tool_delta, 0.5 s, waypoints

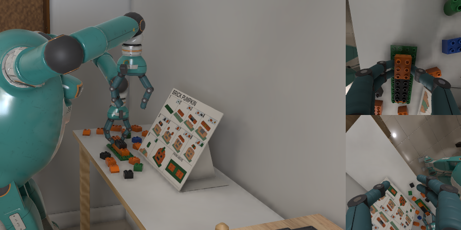R -111 357 1441, 1 100 1, -98 0 20, 56, tips 0 -37 146, 12 36 147, -12 36 147. L -206 640 1948, -2 100 -1, 91 2 41, 27, tips 0 21 144, 12 -24 146, -12 -24 146. Base. Camera 681, 1 26 97, 100 -4 0

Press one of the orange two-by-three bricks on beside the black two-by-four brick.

R500500499500500500500t500500500i500500500m500500501 L504502484500500499527t500516501i500488501m500488501
